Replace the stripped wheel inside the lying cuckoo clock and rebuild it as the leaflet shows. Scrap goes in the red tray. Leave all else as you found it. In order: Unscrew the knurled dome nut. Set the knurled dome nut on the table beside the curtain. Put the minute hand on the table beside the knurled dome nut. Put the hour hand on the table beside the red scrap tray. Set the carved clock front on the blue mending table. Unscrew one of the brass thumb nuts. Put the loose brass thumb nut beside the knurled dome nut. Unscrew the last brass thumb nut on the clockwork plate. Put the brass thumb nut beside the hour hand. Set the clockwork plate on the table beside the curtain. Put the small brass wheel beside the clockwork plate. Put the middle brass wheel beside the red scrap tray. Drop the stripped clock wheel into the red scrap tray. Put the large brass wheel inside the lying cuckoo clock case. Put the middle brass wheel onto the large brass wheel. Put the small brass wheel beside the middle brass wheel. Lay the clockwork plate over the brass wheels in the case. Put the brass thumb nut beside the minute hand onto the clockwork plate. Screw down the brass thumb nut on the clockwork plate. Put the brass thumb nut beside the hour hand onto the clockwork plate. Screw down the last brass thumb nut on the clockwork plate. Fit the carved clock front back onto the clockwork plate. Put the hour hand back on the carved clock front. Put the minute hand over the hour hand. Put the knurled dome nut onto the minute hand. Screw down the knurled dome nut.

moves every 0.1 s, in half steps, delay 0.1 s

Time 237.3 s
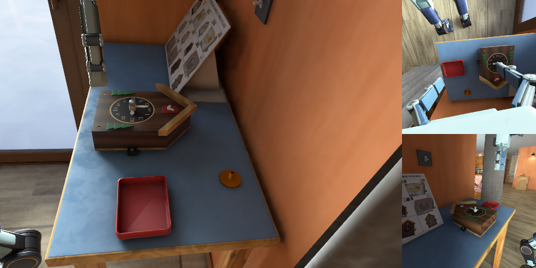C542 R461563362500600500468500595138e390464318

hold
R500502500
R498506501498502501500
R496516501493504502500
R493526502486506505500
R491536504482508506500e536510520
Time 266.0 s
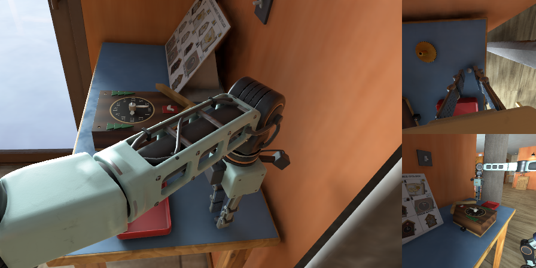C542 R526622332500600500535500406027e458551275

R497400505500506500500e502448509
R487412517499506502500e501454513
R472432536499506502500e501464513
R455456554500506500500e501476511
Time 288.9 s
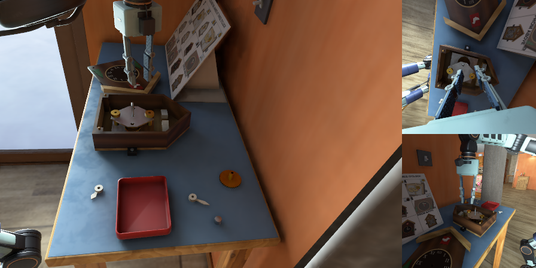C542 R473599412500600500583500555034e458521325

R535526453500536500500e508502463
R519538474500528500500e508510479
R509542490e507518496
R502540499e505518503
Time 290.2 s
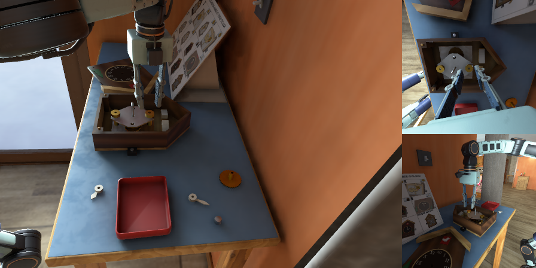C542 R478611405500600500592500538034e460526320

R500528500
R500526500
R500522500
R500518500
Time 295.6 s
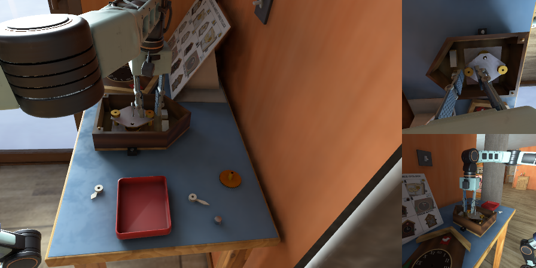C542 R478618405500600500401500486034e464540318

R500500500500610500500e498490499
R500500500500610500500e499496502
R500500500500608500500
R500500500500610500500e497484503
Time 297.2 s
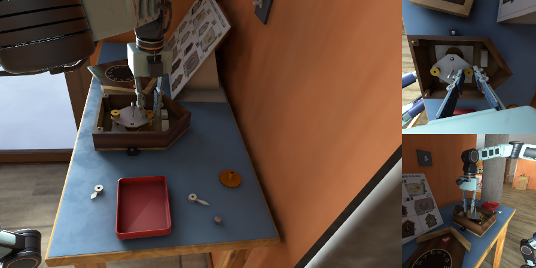C542 R478618405500600500587500549024e461530321

R500498500500400500500
R500498500499392502500e505522495
R500498500499390502500
R502498501499390502500e504518501
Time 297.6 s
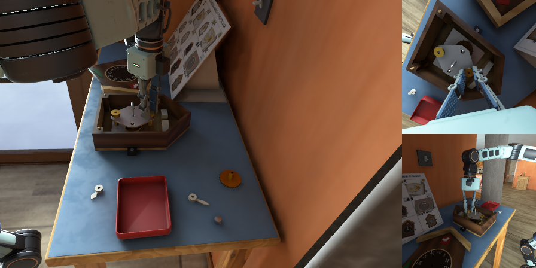C542 R478618405500600500532500595022e462534319

R502498501500390500500
R502498501500390500500e503514497
R502498501500388500500
R502498501500390500500e502512499
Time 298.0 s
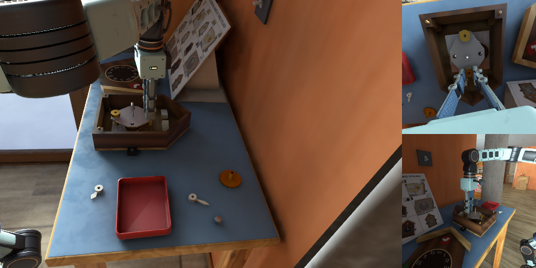C542 R478618405500600500450500587022e463537319

R502498501500392500500e503516497
R502498501500390500500
R500498500500390500500e502510501
R499498502499390502500
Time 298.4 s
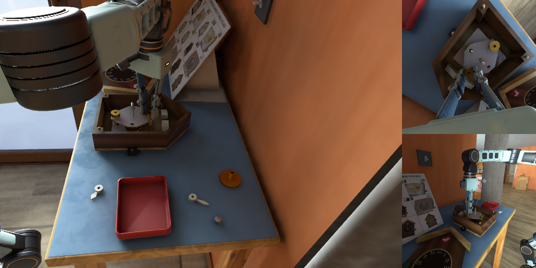C542 R478618405500600500402500522022e464539318

R499498502499390502500e501512502
R499498502500390500500
R500498500500390500500e502512501
R500498500499390502500
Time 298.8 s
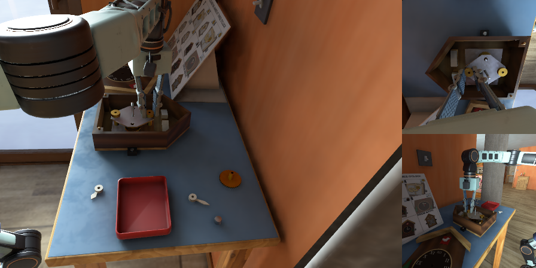C542 R478618405500600500418500442022e464542318

R500498500499390502500e501508498
R499498502500388500500e501510502
R500498500500390500500
R500498500499392502500e501508498
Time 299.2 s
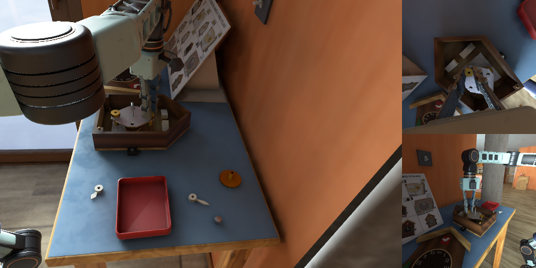C542 R478618405500600500488500401022e464543318

R500498500499394502500
R500498500500412500500e501506498
R500498500500436500500
R500498500500468500500
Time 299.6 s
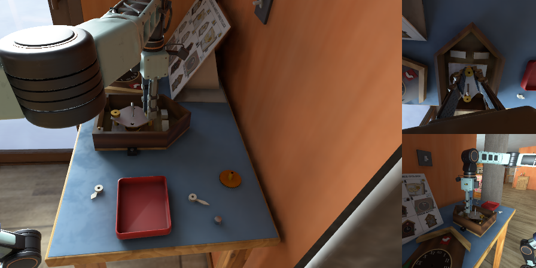C542 R478618405500600500556500417022e464545318

R500498500500490500500
hold
hold
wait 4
R500496500500522500515
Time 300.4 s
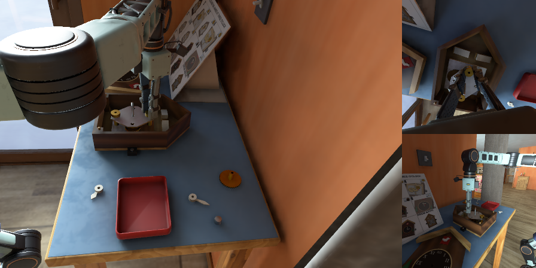C542 R478618405500600500563500423022e464544318

R500496500500550500512e500500500
R500498500500578500500
R500502500500600500500e499496502
R500500500500608500500
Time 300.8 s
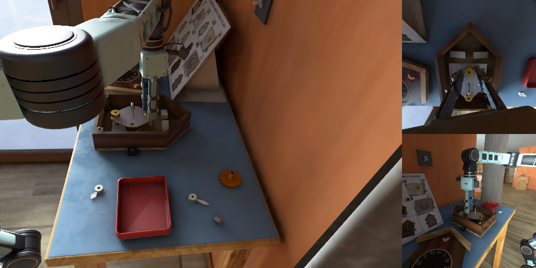C542 R479618405500600500523500403034e464544318

R500500500500608500500e499496502
R500500500500610500500
R498502499500610500500e499494502
R499500498500610500500e500494500
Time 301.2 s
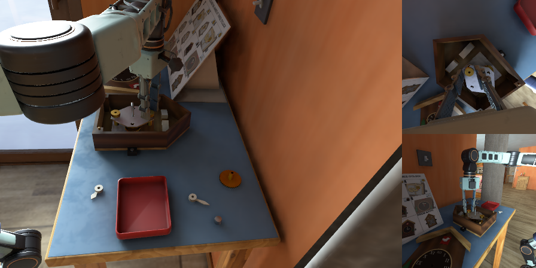C542 R478618405500600500444500417034e464542318

R500500500500610500500e499494502
R502500501500610500500
R500500500500610500500e498488499
R500500500500610500500e499494502
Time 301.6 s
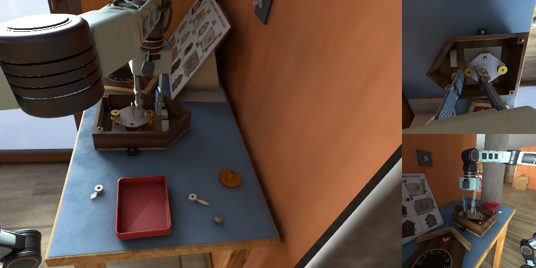C542 R479618405500600500401500485034e464540318

R500500500500612500500
R500500500500612500500e498486501
R500500500500608500500e498492499
R500500500500610500500e498492499
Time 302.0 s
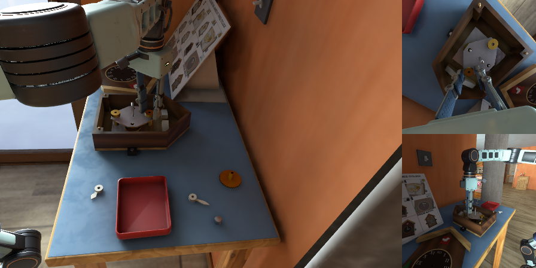C542 R478618405500600500423500564034e463537319

R500498500498610499500
R500500500500610500500e497486503
R500500500500610500500e498490499
R501500498500610500500
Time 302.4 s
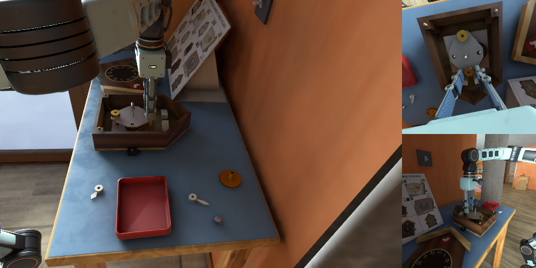C542 R478618406500600500485500599034e463535320

R500500500501610498500e497486503
R498500501501610498500
R500500500500606500500e495484503
R500498500500586500500
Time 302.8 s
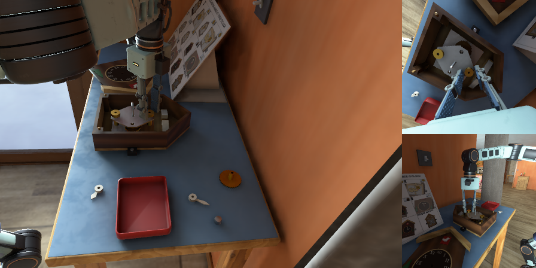C542 R478618405500600500571500570034e462531320

R500500500500558500466
R500500500500510500500e501502498
R500500500500464500500e503510495
R500500500500426500500
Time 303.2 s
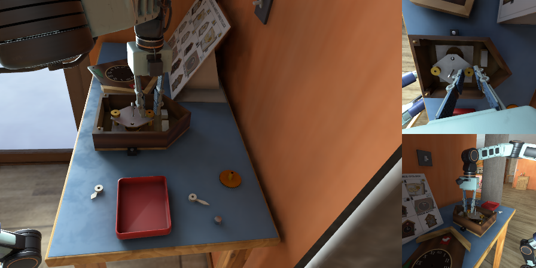C542 R478618405500600500587500549024e461530320

R500500500500400500500e505518495
R500500500500390500500
R500500500500388500500e505520495
R500500500499390502500
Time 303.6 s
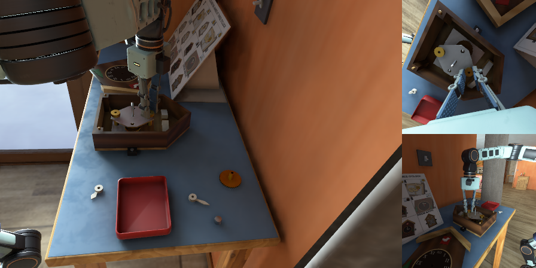C542 R478618405500600500531500595022e462534320

R502500501499390502500e503516497
R500500500500390500500
R500500500500392500500e503516497
R502500501499390502500
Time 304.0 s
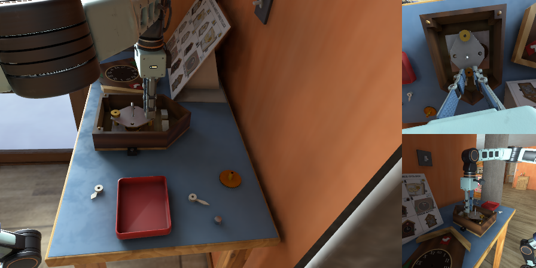C542 R478618405500600500450500587022e463537319

R502500501499390502500e502516499
R502500501500390500500
R500500500500390500500e503516497
R500500500500390500500
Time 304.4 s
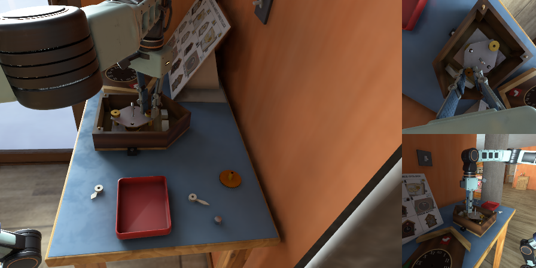C542 R478618405500600500403500522022e464540319

R500500500500388500500e502510501
R502500501499388502500
R502500501499390502500e501512502
R500500500499390502500
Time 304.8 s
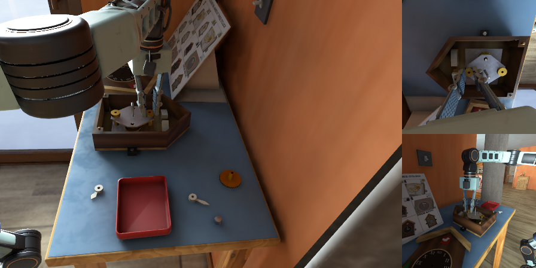C542 R478618405500600500419500442022e464542318

R500500500500390500500e502512501
R500500500500390500500
R500500500499390502500e501510498
R500500500499390502500
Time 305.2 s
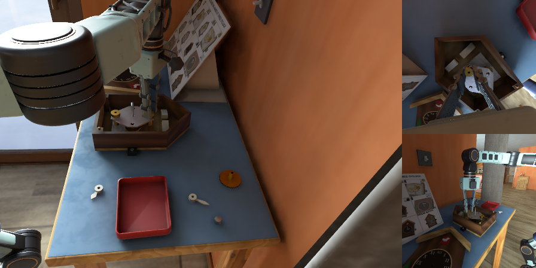C542 R478618405500600500488500401022e464544318

R500500500500394500500e501506498
R500500500500414500500
R500500500500442500515
R500500500500490500512e501504498
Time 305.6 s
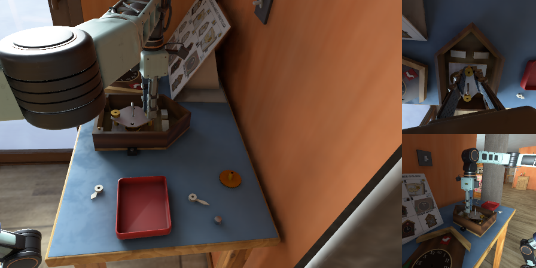C542 R478618405500600500555500417022e464544318

R500500500500536500500e501506498
R500502500500574500500
R500500500500600500500e499494502
R499498502500610500500
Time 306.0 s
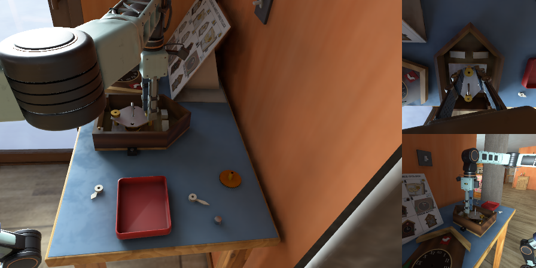C542 R478618405500600500524500403034e464544318

R500500500500610500500e499494502
R500500500500608500500
R500502500500610500500e499496502
R500500500500610500500
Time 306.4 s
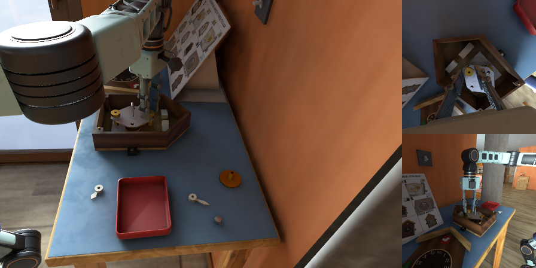C542 R478618405500600500444500417034e464542318

R500500500500610500500e499494502
R500498500501610498500
R500500500500610500500e499492504
R500500500500610500500
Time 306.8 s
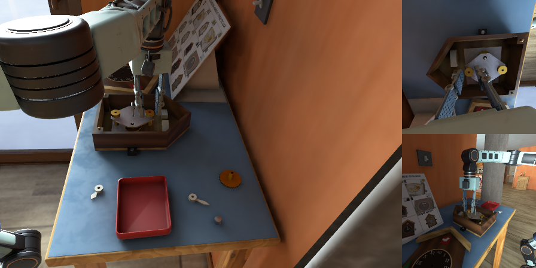C542 R478618405500600500401500486034e464540319

R500500500500610500500e499492504
R500498500500610500500
R500500500500610500500e498490499
R500500500500610500500
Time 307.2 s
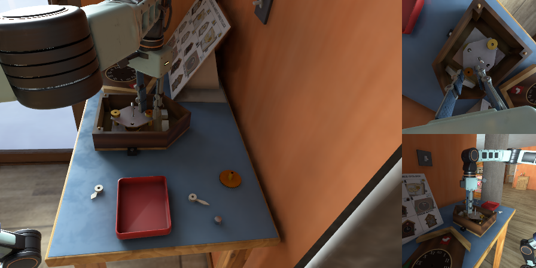C542 R478618405500600500423500564034e463537319

R500500500500610500500e498488501
R501500498501610498500e498490499
R500500500500610500500
R500500500500610500500e497486503
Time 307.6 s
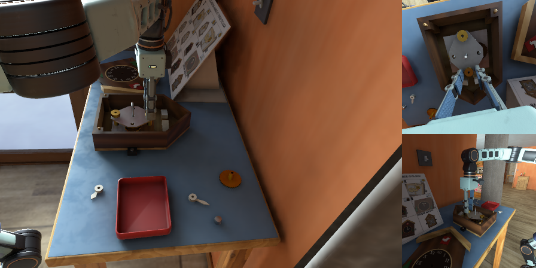C542 R478618405500600500496500600034e462534320

R500500500500610500500
R500500500500610500500e497488503
R500498500501606498500
R500500500501586498500e496484501
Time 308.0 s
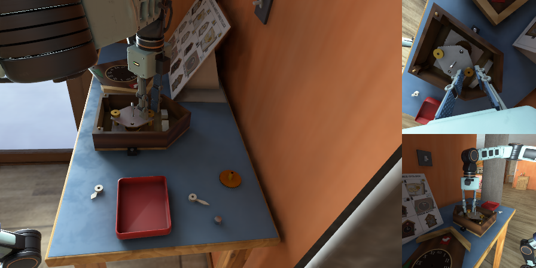C542 R478618405500600500571500570034e462531320

R500500500500560500500
R500500500500534500500
hold
hold
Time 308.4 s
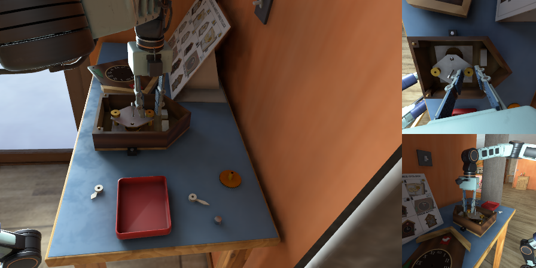C542 R478618405500600500593500538034e461529321

hold
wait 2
R500502500
hold
hold
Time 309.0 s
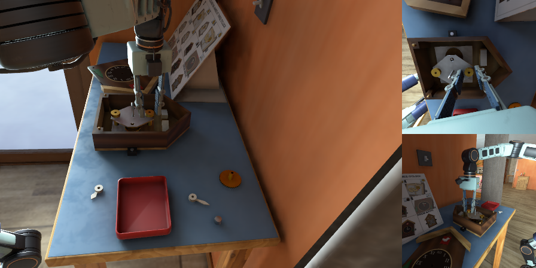C542 R478618405500600500592500538034e461529321

hold
R500500500500478500466e503510497
R500500500500450500500
R500500500499422502500e504516499
R500500500499402502500
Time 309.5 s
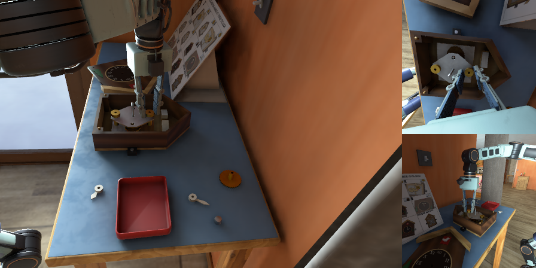C542 R478618405500600500580500560023e462531320

R500500500500392500500e505518497
R500500500500388500500
R500500500500390500500e505520497
R500500500500390500500
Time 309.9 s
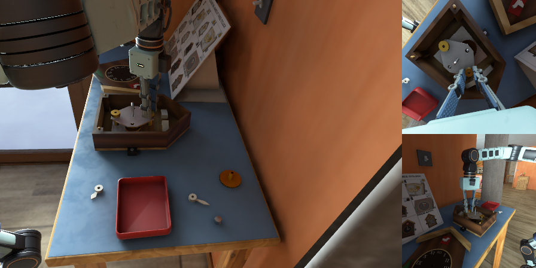C542 R478618405500600500511500599022e463535319

R502500501499390502500e503516497
R502500501499390502500
R502500501500390500500e502514499
R502500501500388500500
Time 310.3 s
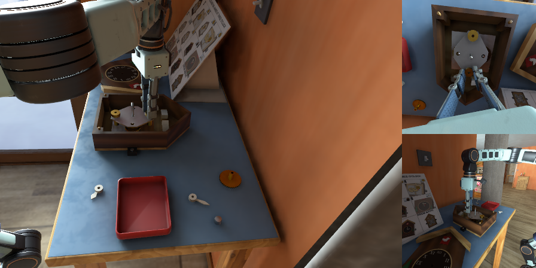C542 R478618405500600500434500575022e463538319

R501500502500388500500e502514499
R499500502500390500500
R499500502499390502500e501512496
R499500502499390502500
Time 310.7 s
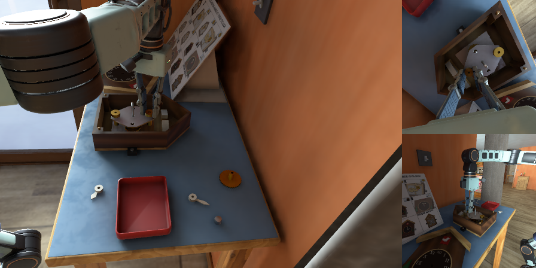C542 R478618405500600500400500501022e464540319

R499500502499390502500e501512496
R499500502502390501500
R499500502501390502500e502514501
R499500502499390502500
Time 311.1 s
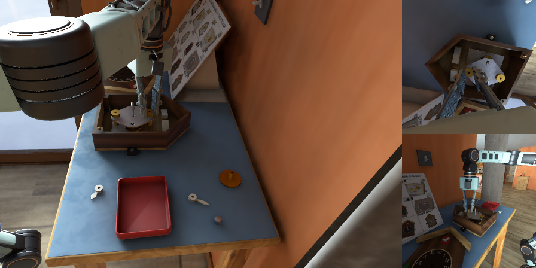C542 R478618405500600500432500426022e464542318

R499500502500390500500e501512502
R499500502500390500500
R499500502499390502500e500506500
R499500502500390500500e501508498
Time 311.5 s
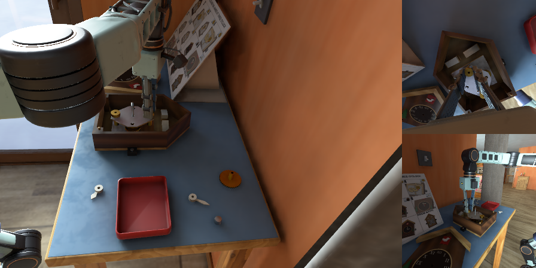C542 R478618405500600500509500400022e464544318

R500502500500390500500
R500502500499394502500e501508498
R500502500499414502500
R500500500500438500500
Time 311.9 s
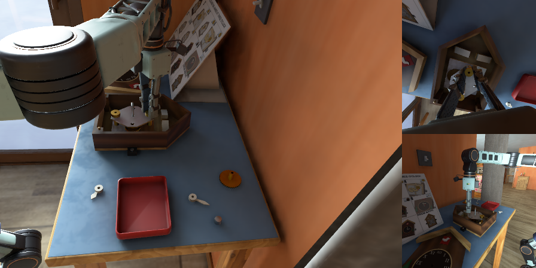C542 R478618405500600500578500437022e464545318

R500498500500466500500e501506498
R500496500
R500498500500498500500
R500498500
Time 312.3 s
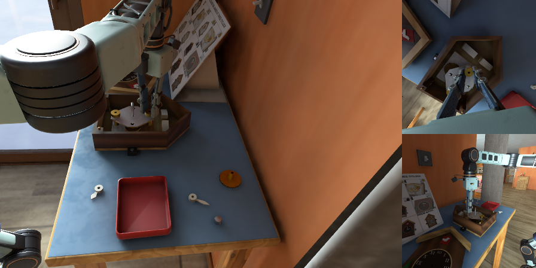C542 R478617405500600500589500455022e464546318

hold
hold
R500478500
R500454500
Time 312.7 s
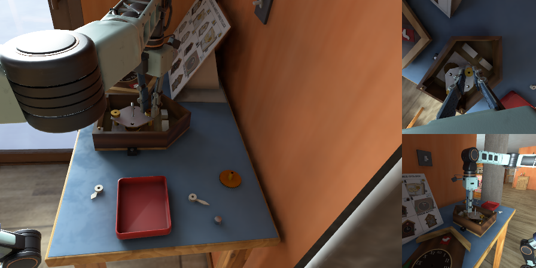C542 R478617405500600500589500455022e464546318

R498432499
R501428498500504500500e495464503
R508438484500522500500e497472489
R518456463500542500500e499480471
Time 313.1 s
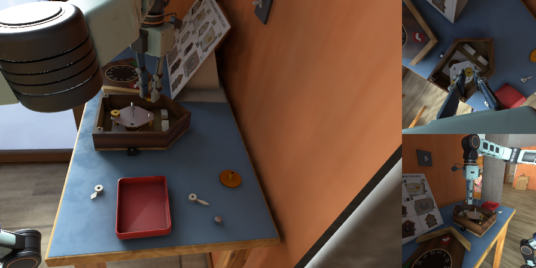C542 R479601404501600500586500449022e463537317

R529474437499556502500
R538490417499564502500
R543498406500568500500e498492423
R543500406498566499500e494500422
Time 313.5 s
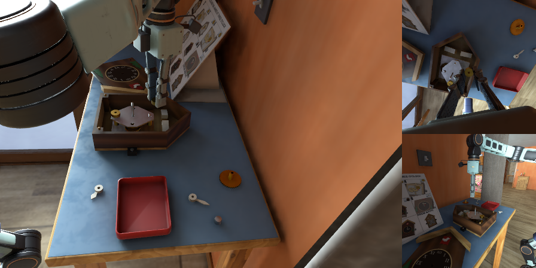C542 R487598387500600501554500416022e463534302

R546500405498564499500
R546500405500564500500
R543500406500566500500e484494434
R543500406498566501500e481496437
